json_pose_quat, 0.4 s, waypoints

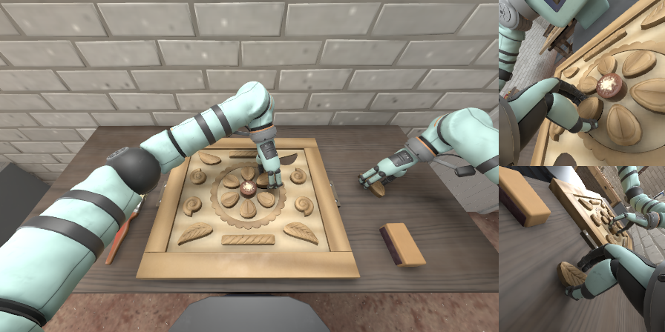R 457 -357 19, 0 0 -100, -15 99 0, 42, tips 13 11 105, 17 66 105, 3 65 105. L 460 -49 40, 0 0 -100, 88 47 0, 36, tips 13 -13 105, 18 -61 105, 4 -61 105. Base. Head 0 40. Camera 184 -2 452, 62 0 -79, 0 -100 0
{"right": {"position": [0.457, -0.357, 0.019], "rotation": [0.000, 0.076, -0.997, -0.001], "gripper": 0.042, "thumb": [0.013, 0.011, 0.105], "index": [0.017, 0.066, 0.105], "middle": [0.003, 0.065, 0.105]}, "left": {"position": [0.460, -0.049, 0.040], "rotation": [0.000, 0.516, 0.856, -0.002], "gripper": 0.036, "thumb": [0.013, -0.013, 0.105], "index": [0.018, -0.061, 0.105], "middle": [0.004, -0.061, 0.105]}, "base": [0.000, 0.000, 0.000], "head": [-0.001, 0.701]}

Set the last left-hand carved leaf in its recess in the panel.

{"right": {"position": [0.458, -0.357, 0.017], "rotation": [0.000, 0.077, -0.997, -0.001], "gripper": 0.027, "thumb": [0.013, 0.019, 0.105], "index": [0.017, 0.058, 0.105], "middle": [0.003, 0.057, 0.105]}, "left": {"position": [0.460, -0.050, 0.034], "rotation": [0.000, 0.516, 0.857, -0.002], "gripper": 0.021, "thumb": [0.014, -0.027, 0.103], "index": [0.017, -0.053, 0.103], "middle": [0.003, -0.056, 0.103]}}
